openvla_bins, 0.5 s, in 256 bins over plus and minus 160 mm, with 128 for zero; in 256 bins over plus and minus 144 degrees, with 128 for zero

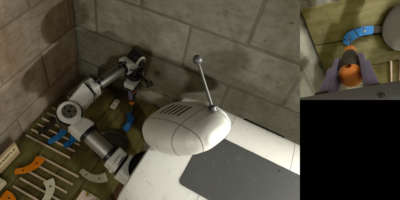R -81 -24 1397, -10 65 75, -41 66 -63, 30. Base. Camera 1237, 9 -65 -76

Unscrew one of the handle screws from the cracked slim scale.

128 128 128 123 163 169 49 128 128 128
